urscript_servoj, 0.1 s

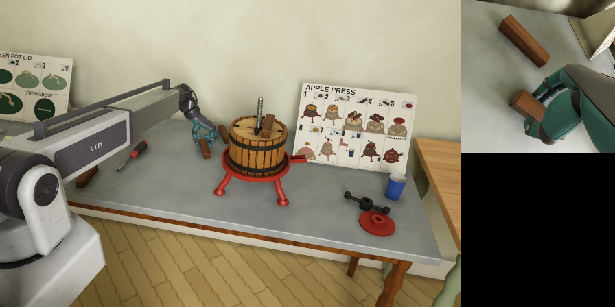R joints -6 79 312 -30 -72 66, 862 5 27, -18 4 -98, 56 -82 -14, 32, tips 15 24 122, 23 70 123, 6 70 123, -9 32 78, -18 32 70. Torso joints 635. Base. Camera -268 -532 771, 79 29 -53, 37 -93 3
servoj([-0.1016, 1.3734, 0.312, -0.5240, -1.2503, 1.1583])
rq_move(168)
set_thumb([0.015, 0.024, 0.122])
set_index([0.023, 0.070, 0.123])
set_middle([0.006, 0.070, 0.123])
set_ring([-0.009, 0.032, 0.078])
set_little([-0.018, 0.032, 0.070])
set_torso([0.635])
set_base([0.000, 0.000, 0.0000])

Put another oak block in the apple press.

rq_move(222)
set_thumb([0.015, 0.028, 0.122])
set_index([0.024, 0.064, 0.123])
set_middle([0.006, 0.064, 0.123])
set_ring([-0.009, 0.031, 0.077])
